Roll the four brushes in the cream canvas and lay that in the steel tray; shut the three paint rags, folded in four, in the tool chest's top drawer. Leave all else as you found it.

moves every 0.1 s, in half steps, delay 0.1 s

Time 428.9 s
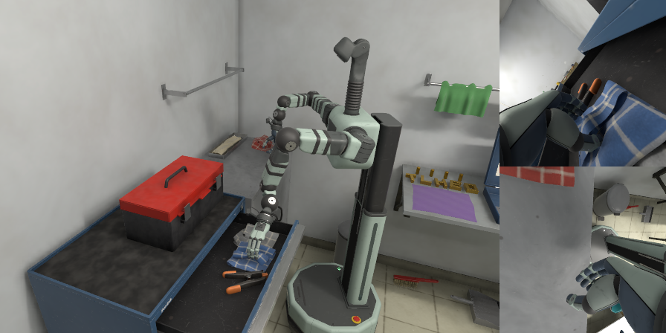C526 R525683684428559464564577498024t513521604i518557605m503558605r489558602e593624733 L505711500489595471534531589048t512491604i518431605m503430605r490430602e536612538

L496498484
L496496482
L496496484
L496498484
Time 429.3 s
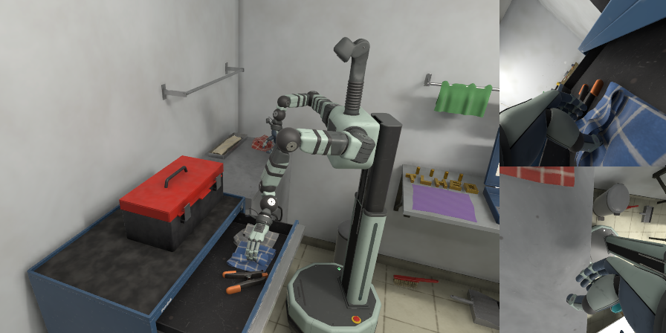C526 R525683684428559464564577498024t513521604i518557605m503558605r489558602e593624733 L504710497489595471534531589048t512491604i518431605m503430605r490430602e537611536

L496498484
L494496484
L494494484
L496496484
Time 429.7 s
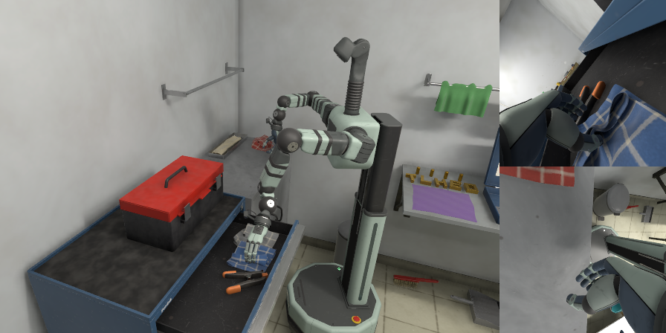C526 R525683684428559464564577498024t513521604i518557605m503558605r489558602e593624733 L502710494489595471534531589048t512491604i518431605m503430605r490430602e537611534

L496496484
L494496484
L494494484
L496496486
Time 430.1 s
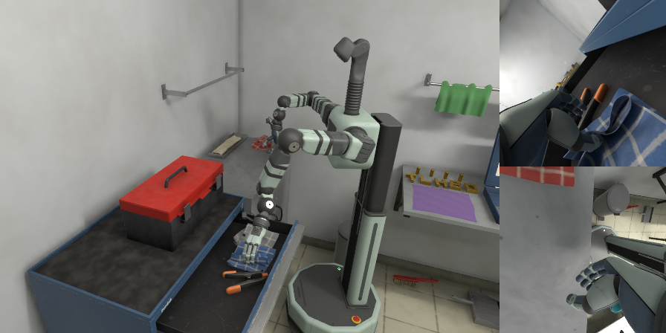C526 R525683684428559464564577498024t513521604i518557605m503558605r489558602e593624733 L501709491489595471534531589048t512491604i518431605m503430605r490430602e538611533

L498496490
hold
hold
hold
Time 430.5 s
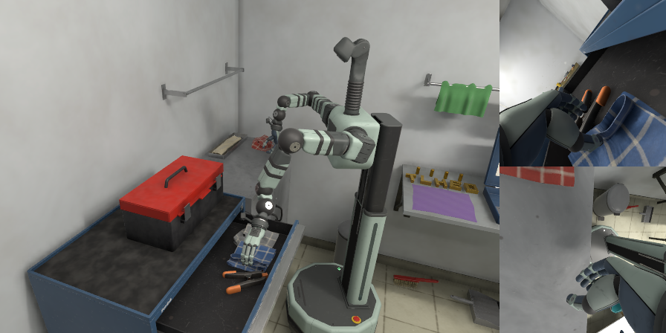C526 R525683684428559464564577498024t513521604i518557605m503558605r489558602e593624733 L500708489489595471534531589048t512491604i518431605m503430605r490430602e538610532

hold
hold
L502500496
L500502492
L498502488
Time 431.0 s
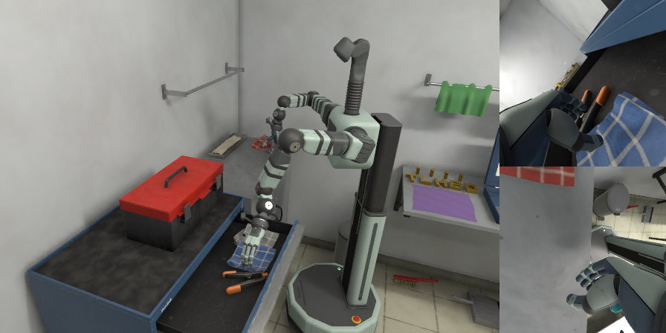C526 R525683684428559464564577498024t513521604i518557605m503558605r489558602e593624733 L500709489489595471534531589048t512491604i518431605m503430605r490430602e538610532

L496500484
L496500482
L496502484
L496502484
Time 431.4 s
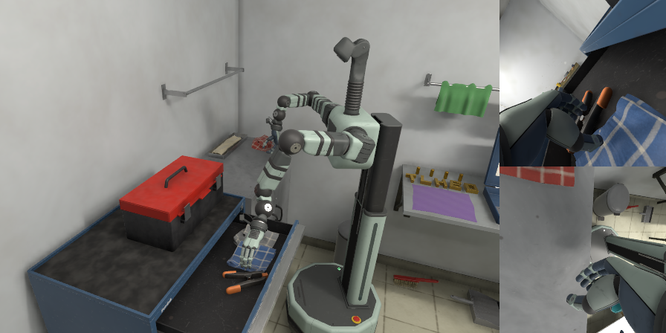C526 R525683684428559464564577498024t513521604i518557605m503558605r489558602e593624733 L499709486489595471534531589048t512491604i518431605m503430605r490430602e539611530

L496500484
L496500484
L496502484
L496502484
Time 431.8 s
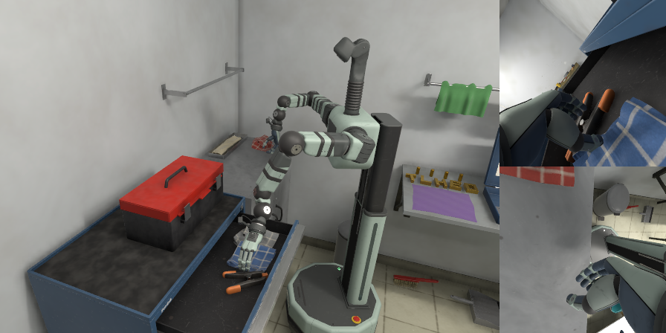C526 R525683684428559464564577498024t513521604i518557605m503558605r489558602e593624733 L497709483489595471534531589048t512491604i518431605m503430605r490430602e539612529

L494502484
L496502488
L498500492
hold
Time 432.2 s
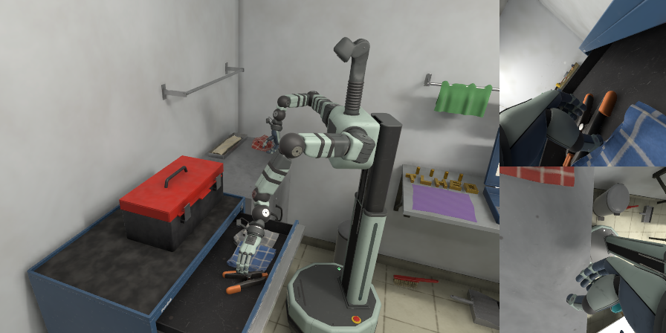C526 R525683684428559464564577498024t513521604i518557605m503558605r489558602e593624733 L496710480489595471534531589048t512491604i518431605m503430605r490430602e539613528

L502498498
hold
hold
R500498500504494498500t500497500i500504500m500503500r500503500 L504492500502500500500t500501500i500499500m500499500r500499500
R496496502508488496500t500496500m500504500r500504500 L506484502506500498500
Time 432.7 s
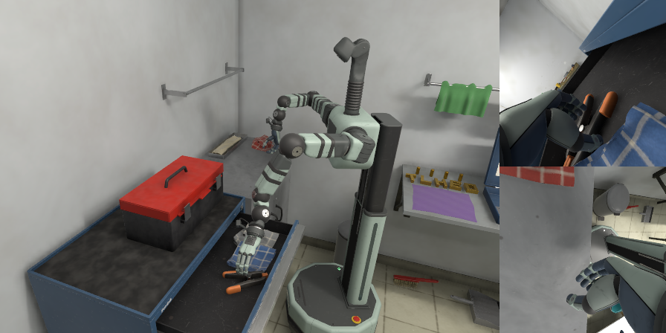C526 R525683684428560464564577499025t513521604i518557605m503558605r489558602e593624733 L496710479489595471534531589048t512491604i518431605m503430605r490430602e539613528

R490494504512482492500 L506474506508500498500r500499500
R488494506516476490500 L506466506508502498500
R488494506518474490500 L508462506508504496500
R488496504520474490500e446464479 L508462508510502496500
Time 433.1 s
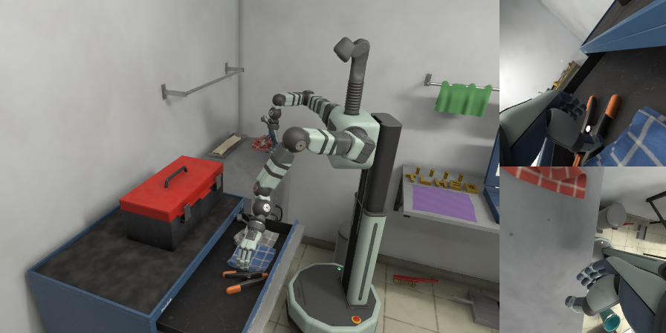C526 R523682685438568460568572516032t513517604i518561606m503561605r489562602e585622731 L497704481490597476535526590049t512492604i518430605m503430605r489429602e541607526

R488494504520474492500e450448475 L510462508510502496500
R486492506518474492500e454448473 L510464508510504496500
R488494506518474490500e454450469 L512464516512508496500
R488494506520474490500e452450463 L512466524514512496500
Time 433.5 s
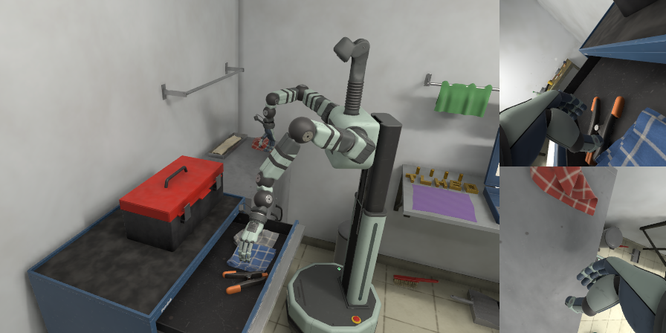C526 R520681686451577459567563539032t513517604i518561606m503561605r489562602e575614726 L499696483493598484538518591049t512492604i518430605m503430605r489429602e546597523

R488494506520474490500e454456461 L516468530518514494500
R488496506518474490500e456462458 L518470536520518494500
R488496504518474490500e458464456 L518472540520520494500
R486494504518474490500e457464452 L518472540520520494500
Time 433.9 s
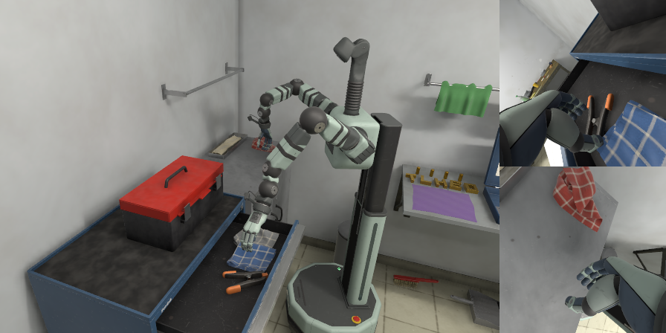C526 R517681688467587463561549562032t513517604i518561606m503561605r489562602e564602716 L502689492496600499551502586049t512492604i518430605m503430605r489429602e557585518

R486494504518474490500e459464448 L518472540520520494500
R488494504518474490500e463464446 L516470540520520494500
R488494504518474490500e465468444 L516472540520520494500
R488496504518474492500e467470442 L518470540520520494500
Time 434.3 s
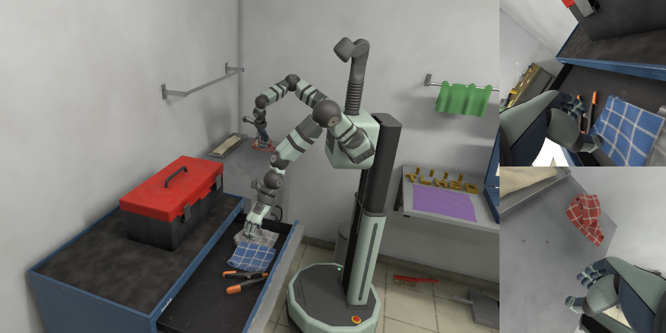C526 R514680689480593469552537577032t513517604i518561606m503561605r489562602e558596708 L505684499501599512562490578049t512492604i518430605m503430605r489429602e564580515

R488498504516474494500e473474448 L518472540522520494500
R490500504514472496500e479476454 L518472540522518496500
R492504504512470498500e486480462 L518474542520518498500
R494506504510468500500e492480468 L518474544518520500500
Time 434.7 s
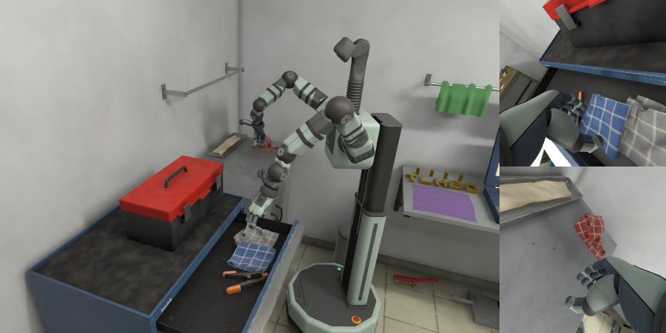C526 R512680690490597477536525590032t513517604i518561606m503561605r489562602e553590697 L509678509507596527572476566049t512492604i518430605m503430605r489429602e572576511

R494506504508468500500e496482472 L521480548518518504500e534500476
R496506504506468502500e498484476 L521484550518518508500e534506472
R494506504506466502500 L521486554518518512500e534510472
R494506504508466502500 L521488556518516514500
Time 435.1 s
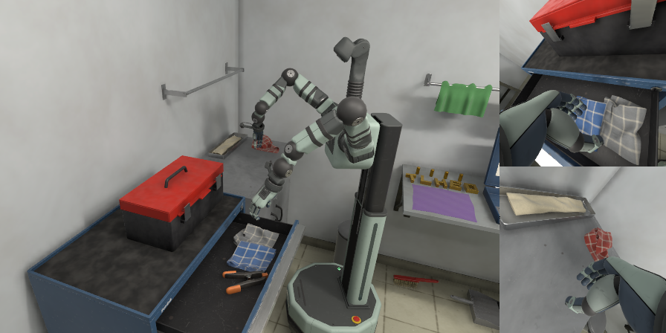C526 R510682690494598481513520597032t513517604i518561606m503561605r489562602e553586691 L512674519508592538581472551049t512492604i518430605m503430605r489429602e581575506

R494508504508468502500 L521490558518516516500
R494508504506468502500 L521490556518516516500
R494508504506468502500 L521490556518516516500
R494506504508468502500 L523490556518516516500
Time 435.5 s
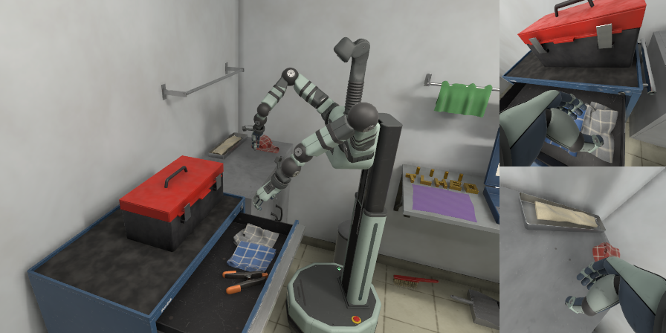C526 R509684691498599485488515598032t513517604i518561606m503561605r489562602e553585690 L516672532503587549590476537049t512492604i518430605m503430605r489429602e588578500

R494506502508468502500 L523490556518516516500
R494506504506468502500 L521490556518516516500
R494508504506468502500 L521490556518516514500e504518486
R494508504508466502500 L521490556518516514500e494508496
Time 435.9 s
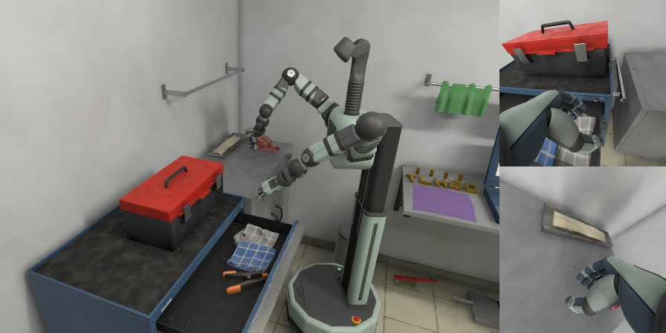C526 R507685692499600490465509593032t513517604i518561606m503561605r489562602e553585691 L520670544500580560596483523049t512492604i518430605m503430605r490429602e593583495

R494508506508466500500 L521492556518516516500e486504502
R496508504506468500500 L521492556518516516500e478504504
R496506504506468502500 L521490556518516516500e472504504
R494506504506470502500 L521490554518516516500e474518496
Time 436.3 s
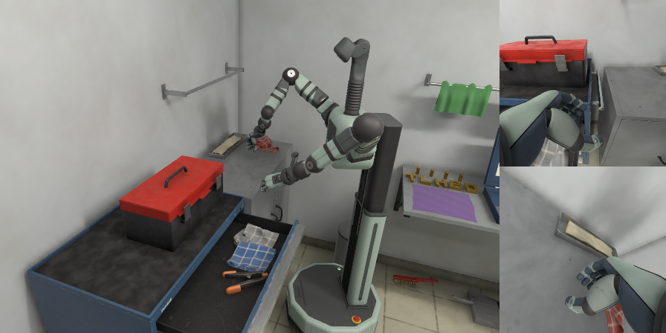C526 R505687693501600496443504582032t513517604i518561606m503561605r489562602e554585692 L524668557499571570599492509049t512492604i518430605m503430605r490429602e591584495

R496506504506474502500 L516492544514512512500e484528486
R498504502504482502500 L512494530510508508500e492528486
R500500500502490502500 L508496516506506504500e494516492
L506498506502502502500e496506498
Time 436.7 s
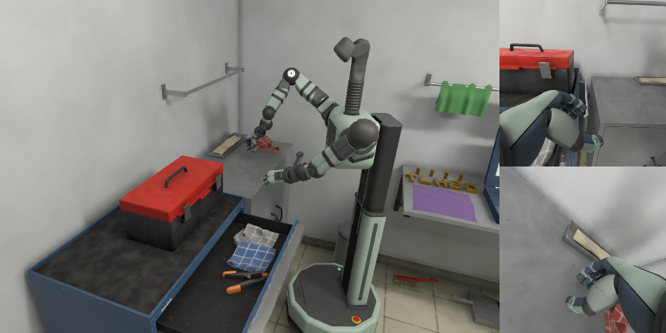C526 R504688693500600500430500571032t513517604i518561606m503561605r489562602e555585695 L527666565500564576600499501049t512492604i518430605m503430605r490429602e588588493

R502498500500500500500
L502500500
B500500499
B500500491
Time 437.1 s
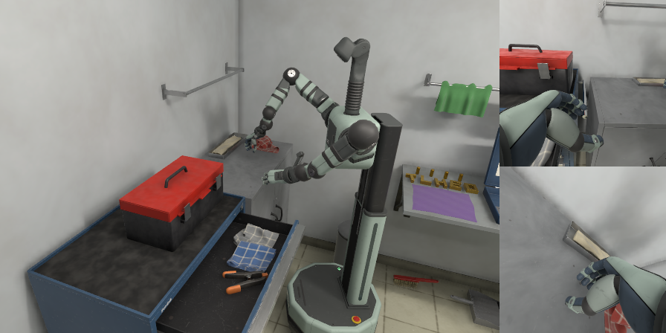C526 R504688693500600500429500570032t513517604i518561606m503561605r489562602e555585695 L527666566500564577600500500049t512492604i518430605m503430605r490429602e587589492

B500500475
B500500458
B500500445
B500500437
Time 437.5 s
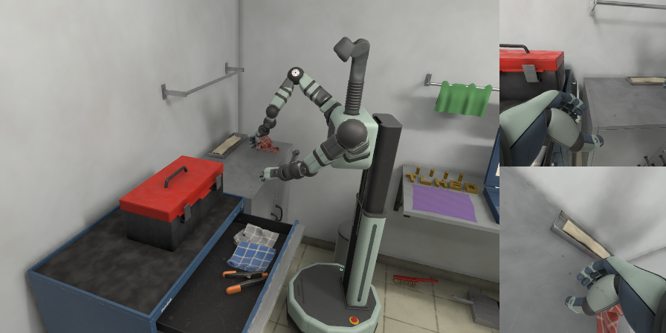C526 R512688703500600500436500577032t513517604i518561606m503561605r489562602e561585700 L523666574507564576600500491049t512492604i518430605m503430605r490429602e580589495

B500500433
B500500435
B500500443
B500500455
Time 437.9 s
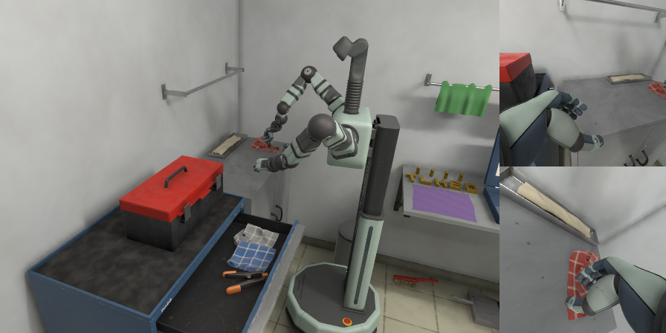C526 R533688724500600500452500588032t513517604i518561606m503561605r489562602e581585710 L519666595522564573596500472049t512492604i518430605m503430605r490429602e559589506

B500500470
hold
hold
hold
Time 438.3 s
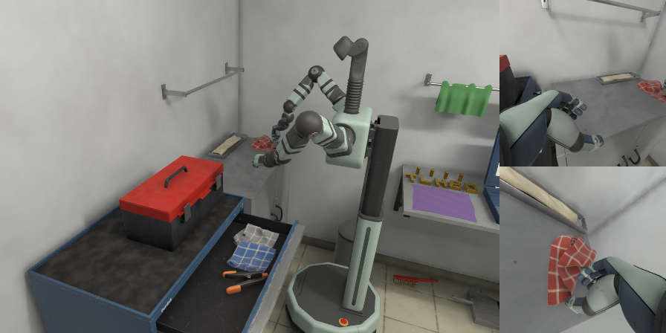C526 R542688730500600500458500591032t513517604i518561606m503561605r489562602e591585714 L519666603527564572594500465049t512492604i518430605m503430605r490429602e549589513

hold
hold
hold
R503504501500506500500t500502500i500498500m500498500r500498500
